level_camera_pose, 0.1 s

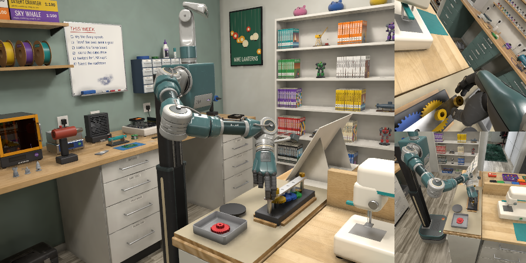R 220 435 1038, -1 100 0, -17 0 -98, 32, tips 15 22 124, 24 69 126, 6 70 125, -10 40 61, -22 39 55. Base. Camera 550, -1 20 98, 100 5 0
R555609510499600500483500402032t500500500i500500500m500500500r500500500l500500500 B500500500

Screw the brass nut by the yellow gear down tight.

R555609509499600500483500402033t500501500i500501500r500500503l501500503
